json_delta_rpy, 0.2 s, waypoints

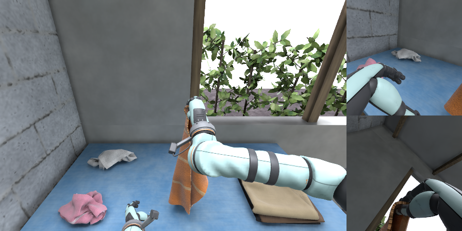R 590 -54 1346, 96 9 -25, 26 -4 97, 0, tips 13 38 105, 19 43 106, 3 41 105. L 485 99 987, 63 -44 -64, -57 -82 0, 76, tips 13 5 104, 17 -84 105, 4 -83 105. Base. Head 0 24. Camera 95 0 1546, 90 0 -43, 0 -100 0

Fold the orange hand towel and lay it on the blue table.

{"right": {"position": {"x": -0.1, "y": 0.0, "z": 0.1}, "rotation": {"roll": 0.0, "pitch": 0.0, "yaw": 0.1}, "thumb": {"thumb_x": 6.4, "thumb_y": 41.0, "thumb_z": -29.2}, "index": {"index_x": -5.4, "index_y": -29.8, "index_z": -19.2}, "middle": {"middle_x": 1.9, "middle_y": -14.7, "middle_z": -8.9}}, "left": {"grip": 0.94, "thumb": {"thumb_x": -0.1, "thumb_y": -0.6, "thumb_z": 0.0}, "index": {"index_x": 0.4, "index_y": 0.8, "index_z": 0.0}, "middle": {"middle_x": -0.1, "middle_y": 0.3, "middle_z": 0.0}}, "base": {"forward": -0.1, "left": -0.1, "turn_left": 0.0}}
